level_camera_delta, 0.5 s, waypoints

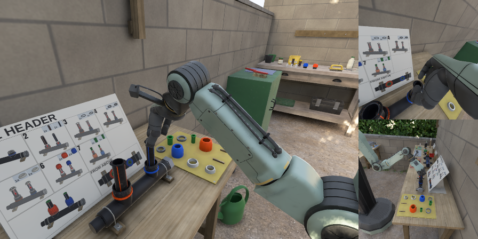R -86 301 480, -34 94 -3, -8 0 100, 11, tips 22 35 129, 24 77 130, 8 52 90, -13 48 79. Base. Camera 475, 1 43 90, 100 -2 0

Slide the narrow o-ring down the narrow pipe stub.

R500512500500500500499t499500500i500500500m500500499r500500500 B500500500
